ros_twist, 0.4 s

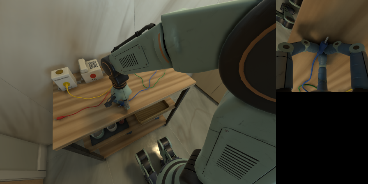R 384 118 -1, -1 0 -100, 100 8 -1, 10, tips 0 -16 132, 10 7 131, -9 7 130. Base. Camera 91 177 460, 56 -28 -78, -44 -90 0

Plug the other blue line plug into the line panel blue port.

twist: {linear: {x: 0.013, y: -0.012, z: 0.066}, angular: {x: 0.02, y: -0.04, z: -0.12}}
gripper: {position: 0.000}
thumb: {thumb_x: 0.000, thumb_y: 0.000, thumb_z: 0.002}
index: {index_x: 0.003, index_y: 0.000, index_z: 0.004}
middle: {middle_x: -0.003, middle_y: 0.001, middle_z: 0.005}
cmd_vel: {linear: {x: 0.000, y: 0.000}, angular: {z: 0.000}}
